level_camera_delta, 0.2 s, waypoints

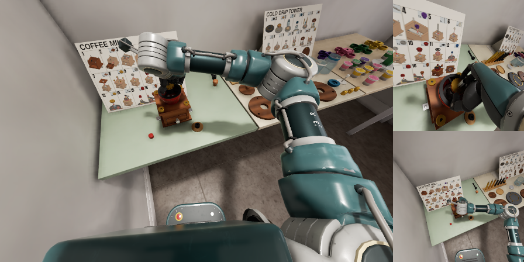R -113 351 438, -21 97 9, 41 0 91, 24, tips 17 20 106, 16 74 108, 6 45 64, -10 43 57, -22 42 51. Base. Camera 518, 0 84 54, 100 0 0

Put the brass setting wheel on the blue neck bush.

R500499500500500500502t500499500i500502500m500500500r500500500l500500500 B500500500
